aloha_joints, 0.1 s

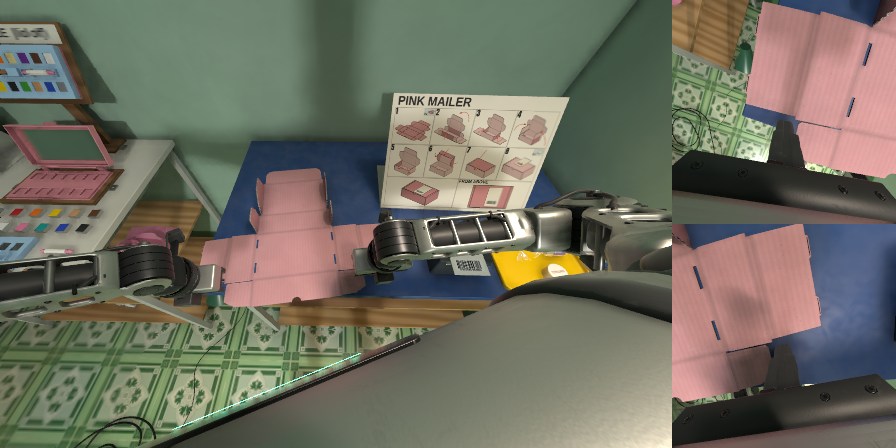R joints 33 52 -77 130 31 -86 89, 288 -180 801, 20 -5 -98, -21 -98 1, 0. L joints 81 47 -122 117 50 -55 73, 368 186 801, 21 -4 -98, -21 -98 0, 0. Torso joints 450. Base. Head -19 55. Camera 108 -24 1312, 54 -19 -82, -33 -94 0
[1.408, 0.829, -2.129, 2.040, 0.876, -0.968, 1.282, 0.00, 0.576, 0.903, -1.343, 2.267, 0.545, -1.505, 1.548, 0.00, 0.450, 0.000, 0.000, 0.000, -0.333, 0.960]

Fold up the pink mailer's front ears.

[1.374, 0.798, -2.121, 2.026, 0.847, -0.975, 1.322, 0.00, 0.571, 0.863, -1.351, 2.232, 0.527, -1.504, 1.544, 0.00, 0.450, 0.000, 0.000, 0.000, -0.332, 0.959]
